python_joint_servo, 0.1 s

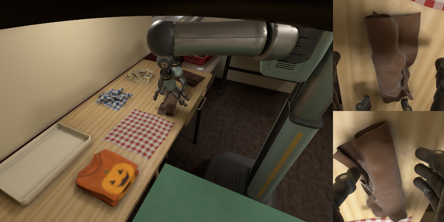R joints 92 12 -120 83 -58 13 -25, 519 -41 832, -12 9 -99, -99 -13 11, 74, tips 0 -48 145, 23 43 147, 0 43 147, -23 43 147. L joints 91 28 -113 98 -63 1 -14, 501 109 853, -3 -9 -100, 99 10 -4, 126, tips 0 76 145, 23 -103 129, 0 -73 147, -23 -103 129. Torso joints 764. Base. Camera 173 842 1446, 32 -70 -64, -91 -42 1
right.servo_j([1.607, 0.216, -2.098, 1.452, -1.004, 0.232, -0.433])
right.gripper.move(0.074)
right.move_thumb(0.000, -0.048, 0.145)
right.move_index(0.023, 0.043, 0.147)
right.move_middle(0.000, 0.043, 0.147)
right.move_ring(-0.023, 0.043, 0.147)
left.servo_j([1.588, 0.482, -1.969, 1.719, -1.106, 0.013, -0.245])
left.gripper.move(0.126)
left.move_thumb(0.000, 0.076, 0.145)
left.move_index(0.023, -0.103, 0.129)
left.move_middle(0.000, -0.073, 0.147)
left.move_ring(-0.023, -0.103, 0.129)
torso.move(0.764)
base.move(0.000, 0.000, 0.000)

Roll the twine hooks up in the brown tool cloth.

right.servo_j([1.612, 0.241, -2.117, 1.454, -0.971, 0.270, -0.442])
right.gripper.move(0.067)
right.move_thumb(0.000, -0.044, 0.145)
right.move_index(0.023, 0.039, 0.147)
right.move_middle(0.000, 0.038, 0.147)
right.move_ring(-0.023, 0.039, 0.147)
left.servo_j([1.579, 0.444, -1.967, 1.691, -1.073, 0.034, -0.285])
